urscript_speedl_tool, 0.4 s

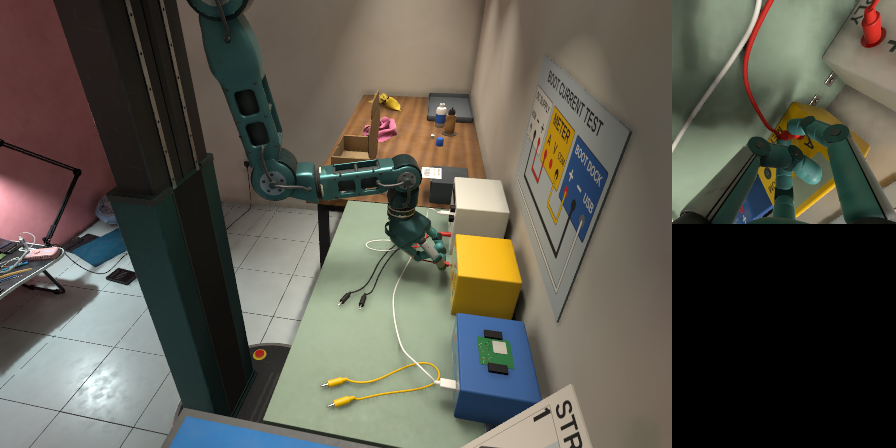R 227 590 748, 63 77 -13, 75 -64 -16, 20, tips 0 29 107, 11 7 150, -11 7 151. Base. Camera 629, -1 54 84, 100 2 0

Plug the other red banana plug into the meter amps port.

speedl(in_tool([0.001, 0.011, 0.008, 0.00, 0.00, 0.00]), a=5)
rq_move(246)
set_thumb([0.000, -0.001, -0.004])
set_index([0.000, 0.000, 0.000])
set_middle([0.000, 0.000, 0.000])
set_base([0.000, 0.000, 0.000])
